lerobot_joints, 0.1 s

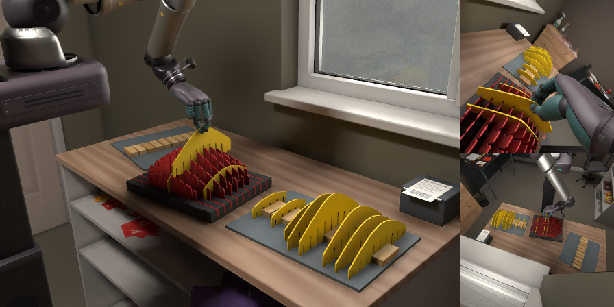R joints 3 80 47 90 89 -89 -17, 501 99 200, 1 -12 -99, 17 -98 12, 0, tips 16 41 124, 24 54 125, 6 54 125, -10 42 56, -22 42 51. Torso joints 932. Base. Camera -290 -931 632, 61 70 -37, 74 -67 -4
{"j1.pos": 3.3, "j2.pos": 79.8, "j3.pos": 46.6, "j4.pos": 89.6, "j5.pos": 89.1, "j6.pos": -89.3, "j7.pos": -17.3, "grip.pos": 0, "thumb_x.pos": 15.5, "thumb_y.pos": 40.7, "thumb_z.pos": 124.0, "index_x.pos": 24.0, "index_y.pos": 54.1, "index_z.pos": 125.0, "middle_x.pos": 6.3, "middle_y.pos": 53.9, "middle_z.pos": 125.1, "ring_x.pos": -9.9, "ring_y.pos": 42.1, "ring_z.pos": 55.9, "little_x.pos": -22.0, "little_y.pos": 42.3, "little_z.pos": 50.8, "t1.pos": 931.7, "forward.pos": 0.0, "left.pos": 0.0, "turn_left.pos": 0.0}

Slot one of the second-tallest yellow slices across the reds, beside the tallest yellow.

{"j1.pos": 2.5, "j2.pos": 82.2, "j3.pos": 45.3, "j4.pos": 87.9, "j5.pos": 87.8, "j6.pos": -88.0, "j7.pos": -16.7, "grip.pos": 0, "thumb_x.pos": 17.1, "thumb_y.pos": 53.0, "thumb_z.pos": 119.7, "index_x.pos": 22.5, "index_y.pos": 47.6, "index_z.pos": 122.6, "middle_x.pos": 6.0, "middle_y.pos": 46.7, "middle_z.pos": 121.3, "ring_x.pos": -10.4, "ring_y.pos": 41.6, "ring_z.pos": 56.6, "little_x.pos": -21.3, "little_y.pos": 41.5, "little_z.pos": 51.5, "t1.pos": 931.6, "forward.pos": 0.0, "left.pos": 0.0, "turn_left.pos": 0.0}
